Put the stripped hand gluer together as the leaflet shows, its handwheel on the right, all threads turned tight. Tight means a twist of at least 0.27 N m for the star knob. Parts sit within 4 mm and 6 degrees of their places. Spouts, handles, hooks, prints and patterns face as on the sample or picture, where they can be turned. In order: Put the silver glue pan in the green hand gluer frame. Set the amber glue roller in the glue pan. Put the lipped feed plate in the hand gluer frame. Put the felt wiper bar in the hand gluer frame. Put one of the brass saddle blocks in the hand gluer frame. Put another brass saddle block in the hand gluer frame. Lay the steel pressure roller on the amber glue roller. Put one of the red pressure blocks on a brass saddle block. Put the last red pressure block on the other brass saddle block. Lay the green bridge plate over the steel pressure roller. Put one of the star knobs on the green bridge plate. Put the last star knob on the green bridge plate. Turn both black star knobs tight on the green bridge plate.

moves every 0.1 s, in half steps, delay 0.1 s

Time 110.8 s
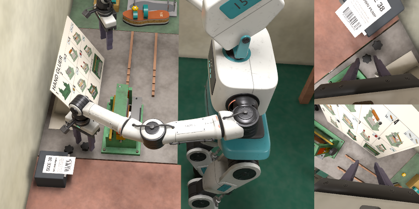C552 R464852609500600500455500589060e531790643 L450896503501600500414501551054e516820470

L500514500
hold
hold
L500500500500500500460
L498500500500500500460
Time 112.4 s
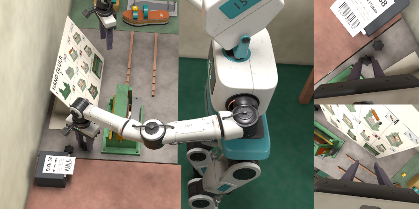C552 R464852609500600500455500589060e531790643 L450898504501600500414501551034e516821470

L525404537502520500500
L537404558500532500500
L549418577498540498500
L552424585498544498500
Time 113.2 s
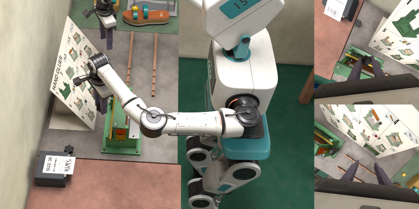C552 R465852609500600500455500589060e531790643 L467862530500600500448500585034e515804473

L561462598500550500500
L552476585500544498500
L540488564502534498500
L523498534502518500500
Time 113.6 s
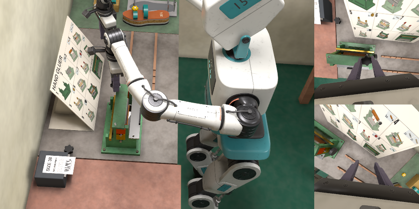C552 R465852609500600500455500589060e531790643 L479852550500600499482501598034e516799486

L507506511
hold
L498504500
hold
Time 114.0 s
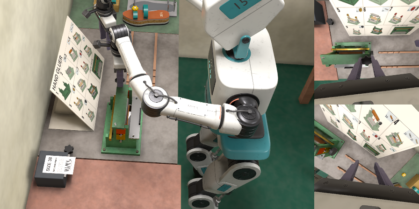C552 R464852609500600500455500589060e531790643 L482853555500600500490500599034e516799489

hold
L500504500
L500508500
L500512498
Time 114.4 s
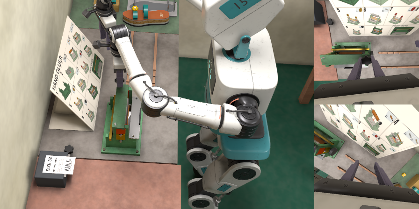C552 R464852609500600500455500589060e531790643 L482853555500600500490500599034e516799489

L500514500
L500512500
L500506500
L500502500
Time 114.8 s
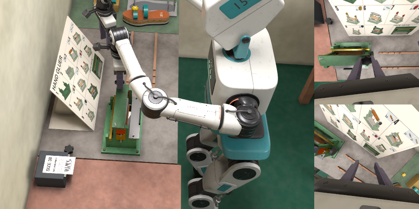C552 R464852609500600500455500589060e531790643 L482856555500600500490500599034e516801488

hold
hold
L500502500502500500516
hold
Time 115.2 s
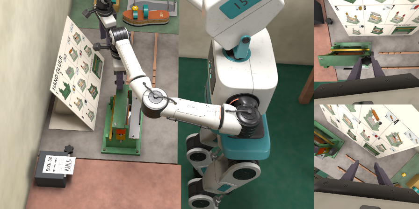C552 R464852609500600500455500589060e531790643 L482856555500600500489500599034e516801489

hold
hold
hold
hold
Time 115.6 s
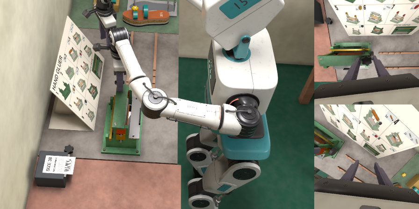C552 R464852609500600500455500589060e531790643 L482856555500600500489500599050e516801489

L500486500
L500464500
L485454485500498504500
L462458458497492512500
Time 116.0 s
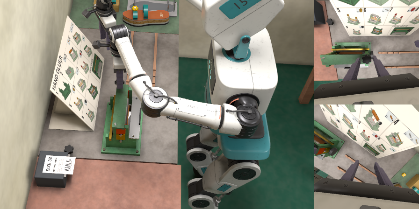C552 R464852609500600500455500589060e531790643 L482851554500600501489499599050e516799489

L442482434496488516493
L431516423496486520500
L427542419496484522500
L429550419496484522500
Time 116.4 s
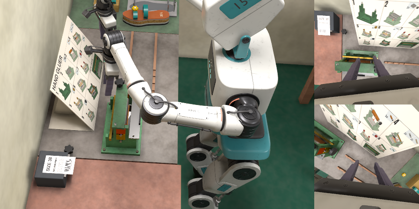C552 R464852609500600500455500589060e531790643 L468850540486599497480500598046e516796480

L429550419494484522500
L429550419494484520500
L429548421494486520500
L429548419492486521500
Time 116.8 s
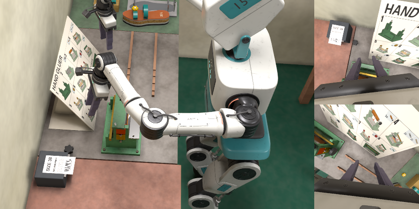C552 R464852609500600500455500589060e531790643 L450863519470595490467500594043e516803466

L431548419490484521500
L431550419490484521500
L440560430492488517500
L459580450495490514500
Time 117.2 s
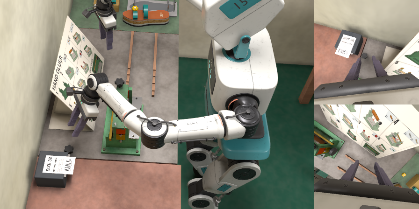C552 R464852609500600500455500589060e531790643 L437873504459589480457500590043e516807463

L477582472497494508500
L491564491
L498540500
hold
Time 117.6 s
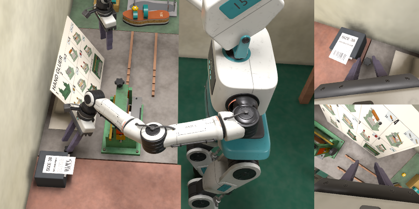C552 R464852609500600500455500589060e531790643 L432889498456587477454500589043e517816464

hold
hold
L500500500
L500504500
L502520502
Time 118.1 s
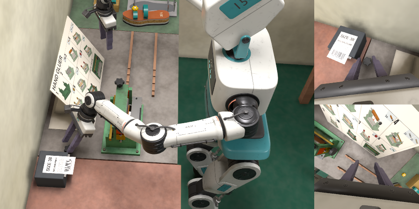C552 R464852609500600500455500589060e531790643 L432890498456587478454500589043e517817464

L502536502500502500500
L502538502
L500528502
L500514500
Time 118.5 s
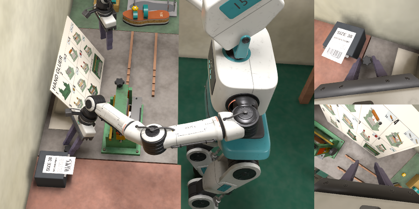C552 R464852609500600500455500589060e531790643 L433896499456587478455500589043e517820465

hold
hold
L500500500500500500460
L500500500500500500460
L500500500500500500460
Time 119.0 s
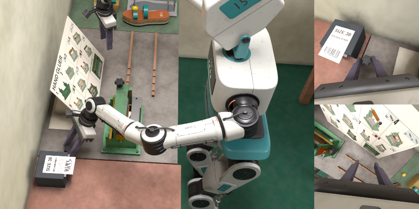C552 R464852609500600500455500589060e531790643 L433898499456587478455500589043e517821465

hold
L500500500500500500465
hold
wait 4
L500484500
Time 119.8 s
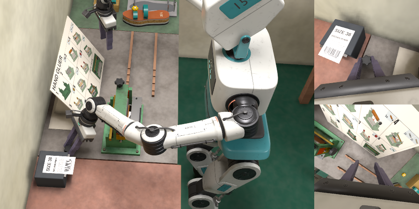C552 R464852609500600500455500589060e531790643 L433898499456587478455500589034e517821465

L502464500
L516436502
L534414505500498500500
L555414509500494500500
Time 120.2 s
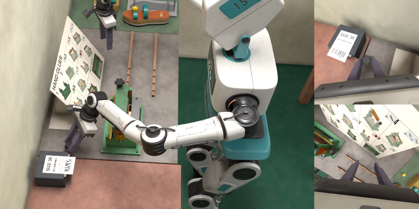C552 R464852609500600500455500589060e531790643 L436885499455587478455499589034e517814460

L573426511498492498500
L581432512498492498500
L581432512500492498500
L581432514500490498500e508460481
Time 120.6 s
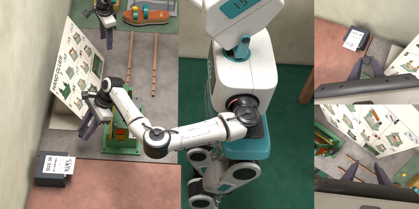C552 R464852609500600500455500589060e531790643 L451870502456587476451499587034e518808454

Re500494498 L583432514500490498500
L583434512498492498500
L581438514498492498500e504456500
L575456513500492498500e505448507
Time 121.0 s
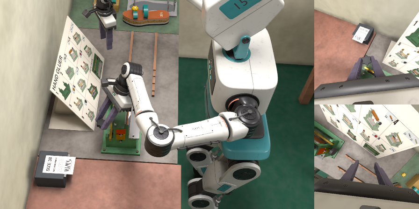C552 R464852609500600500455500589060e531789643 L469856504458587473446499584034e520799451

L561476510500494498500e510442505
L536496505500496498500
L512506503
hold
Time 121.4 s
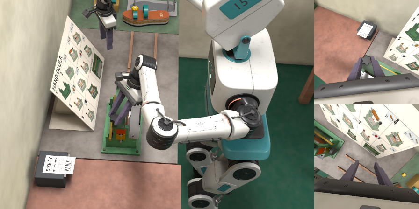C552 R465852609500600500455500589060e531790643 L480851506459587472442500582034e521790451

L500502500
hold
hold
L500506500
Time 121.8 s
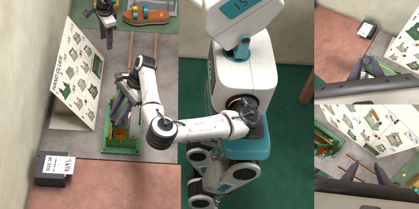C552 R464852609500600500455500589060e531790643 L480852506460587472442500582034e521790451

L500510500
L500512500
L500512500
L500510500
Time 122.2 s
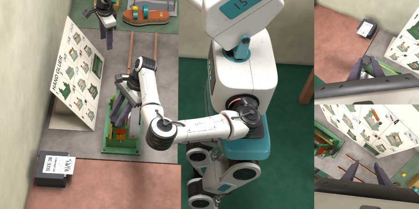C552 R464852609500600500455500589060e531790643 L480854506460587472442500582034e521791451

L500508500
hold
hold
L500504498500500500516
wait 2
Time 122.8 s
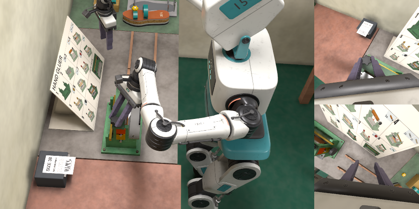C552 R465852609500600500455500589060e531790643 L480855506460587472442500582034e521792451

hold
hold
hold
R501498494500492500494
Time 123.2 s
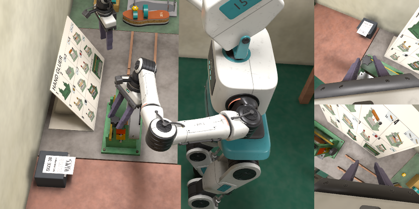C552 R464852609500600500455500589060e531790643 L480855506460587472442500582050e521792451

R506498484500476500500
R511498469500454500500
R514496455500434500500
R517494447500424500500
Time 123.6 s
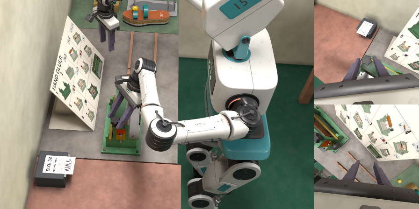C552 R466852602500600500428500570054e530790642 L480855506460587472442500582050e521792451

R519494446500420500500
R519494446500420500500
R517494447500420500500
R517494447500420498500 L500488500
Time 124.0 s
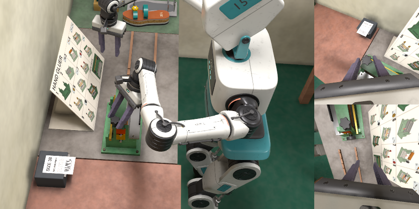C552 R470850591500600500403500523054e529790639 L480855506460587472442500582050e521792451

R517494445500420498500 L500464500
R517494445498420500500e488494477 L500450498502488496500e505464507
R517496447498420500500 L504450496509468489500e508448517
R517494447500420500500 L506466499518452482504e508454519
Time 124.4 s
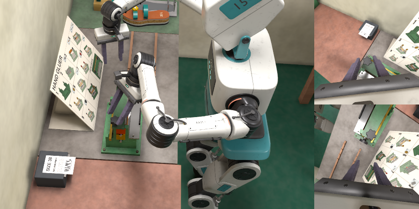C552 R474849578500600500411500454054e525789633 L480846505466589470433500575050e522784453

R519494446500420500500 L504492500524442480500e505470515
R517496445500420500500 L504508500526436482500e500494504
R517498445500420500500 L504512500527436487500
R517498445500420498500 L502512502531436489500
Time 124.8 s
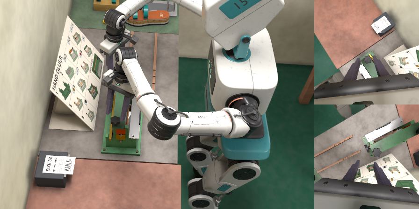C552 R478848567500600500448500415054e523789628 L481845506489597477409500541050e523781455

R517500447500420498500 L500512504533436493500
R515500453500430500500 L498510504526446497500
R511500467500450500500 L498508504520460500500
R508500481498470500500 L498504504512476501500
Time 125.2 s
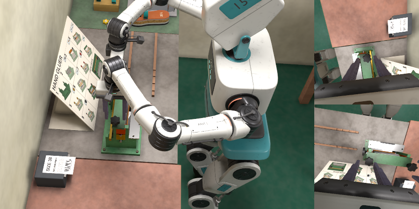C552 R481848556500600501501501400054e520790621 L481848506500600497400500498054e524786448

R503500492498488500500
hold
hold
hold
hold
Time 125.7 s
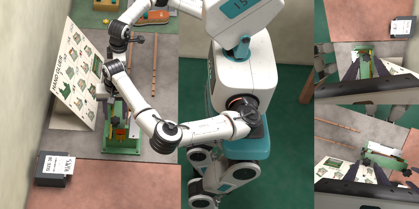C552 R482848555500600500510500401054e519790619 L481848507500600500400500491054e524787446

hold
R500520502 L500520500
R500538500500498500500 L500538500
R500538500 L498536500
R500526500 L500526500
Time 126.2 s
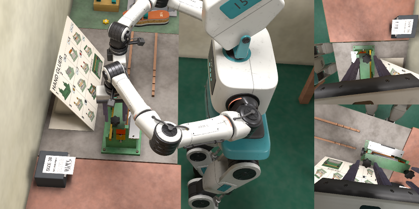C552 R482852555500600500511500401054e519792620 L481852507500600500400500491054e524789445

R500514500 L500514500
hold
hold
R500500500500500500460 L500500500500500500460
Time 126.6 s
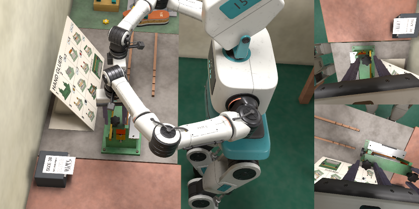C552 R482856555500600500511500401054e519794620 L481856507500600500400500491054e524790445

R500498500500500500460 L500500500500500500460
R500498500500500500460 L500500500500500500460
R500500500500500500461 L500500500500500500460
L500498500500500500490
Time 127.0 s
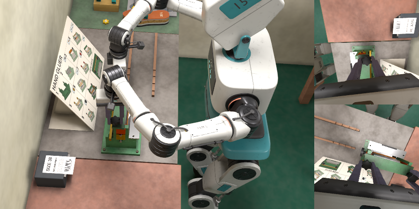C552 R482856555500600500511500401034e519794620 L481856507500600500400500491034e524790445

L500498500500500500490
L500498500500500500490
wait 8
L500500500
hold
hold
R500500500500548500500 L500500500500548500500
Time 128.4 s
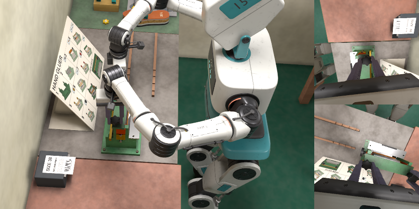C552 R482856555500600500511500401034e519794620 L481856507500600500400500491034e524790445

R500500500500594500500 L500500500500594500500
R500500500500608500500e504488502 L500500498500608500500
R500500500500610500500 L500500500500610500500
R500500500500610500500 L500500500500610500500
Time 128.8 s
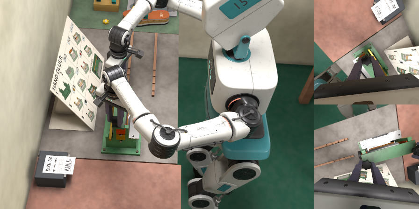C552 R482856555500600500447500415034e519792620 L481856507500600500417500555034e523792445

R500500500500610500500 L500500500500610500500
R500500500500610500500e502484498 L500500500500610500500e500502500
R500500500500610500500 L500500500500610500500
R500500500500610500500 L500500500502610500500
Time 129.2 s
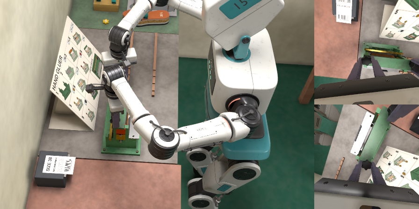C552 R482856555500600500401500484034e519790620 L481855507500600500486500599034e523794445

R500500500500610500500 L500502500502610500500
R498500500500610500500 L500500500500608500500
R498500500500610500500 L500500500500608500500
R498500500500610500500 L498500500500610500500
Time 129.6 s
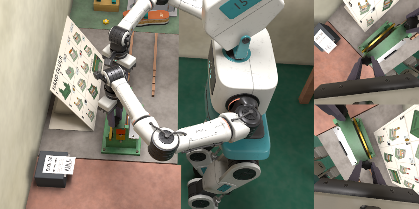C552 R482856555500600500423500563034e520788620 L481856507500600500565500576034e523795445

R498500500500610500500e504482496 L498500500500610500500
R498500500500608500500 L500500500500610500500
R498500500500610500500 L500502500500610502500e500498500
R498500500500610500500 L500502500500610500500
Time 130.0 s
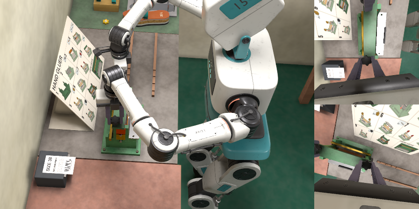C552 R482856555500600500496500600034e521785619 L481856507500600500600500502034e523797445

R498500500500610500500 L500498500500610500500
R498500502500610500500 L500498500500610500500
R498500502500610500500e505480494 L500498500500610500500
R498500502500610500500 L500498500500610500500
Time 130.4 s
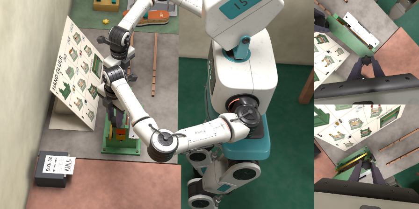C552 R482856555500600500579500561034e522780618 L481856507500600500559500420034e522798445

R498500502500610500500 L500498500500610500500
R498500502500610500500 L500498500500610500500
R498500502500602500500 L500498500500602500500
R500500502500564500500 L500498500500562500500
